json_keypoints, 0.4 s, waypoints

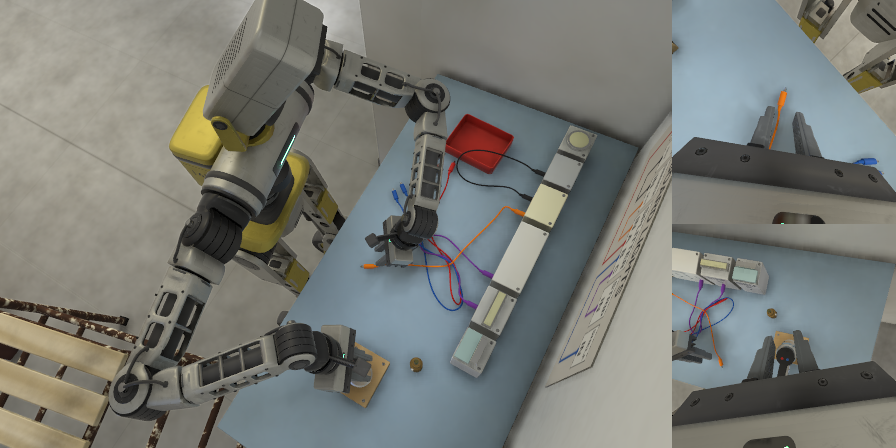R 391 -332 268, 44 12 -89, 26 -97 0, 27. L 307 -47 72, -43 -19 -88, -42 91 0, 27. Base. Camera 525 -426 1274, -27 32 -91, 92 37 -14
{"right": {"points": [338.7, -346.9, 375.3, 384.9, -309.7, 268.3, 397.0, -355.0, 268.1]}, "left": {"points": [358.6, -24.2, 178.5, 297.7, -25.9, 72.5, 317.2, -68.5, 72.3]}, "base": [0.0, 0.0, 0.000]}

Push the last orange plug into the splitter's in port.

{"right": {"points": [338.7, -346.9, 375.3, 384.9, -309.7, 268.4, 397.0, -354.9, 268.2]}, "left": {"points": [350.4, -37.3, 169.1, 289.9, -33.4, 62.9, 305.2, -77.7, 62.9]}, "base": [0.1, 0.0, 0.000]}
